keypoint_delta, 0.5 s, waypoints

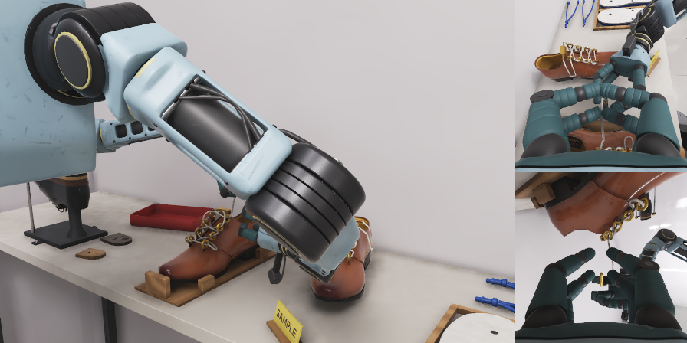R -13 262 873, -51 -3 86, -83 -25 -50, 14, tips 19 -15 131, 19 15 131, -19 17 131, -19 -17 131. L -3 207 879, 67 68 -31, -53 13 -84, 0, tips 19 4 110, 19 -6 110, -19 -6 110, -19 8 109. Base. Camera 396, 0 18 98, 100 2 0

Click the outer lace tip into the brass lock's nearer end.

R500500500496499498504501502t500501500i500499500m500499500r500502500 Lt500491493i500513489m500513489r500487491 B500500500
